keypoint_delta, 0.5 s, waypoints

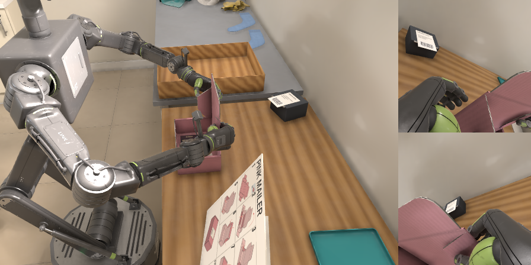R 50 691 899, -7 34 94, 100 3 7, 4, tips 14 30 124, 21 48 124, 5 49 123, -12 51 121, -28 56 108. L 16 697 1075, 11 33 -94, -97 -16 -17, 53, tips 14 -13 124, 21 -81 125, 4 -81 125, -12 -82 122, -27 -84 110. Base. Camera 1639, -2 62 78, 100 3 0

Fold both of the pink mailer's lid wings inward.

R500500500504500501495501500t502535485i498480489m500487491r501498499l500500500 L504500492505503503487499497t501496500i500505500m500505500r500505500l500504500 B500500500
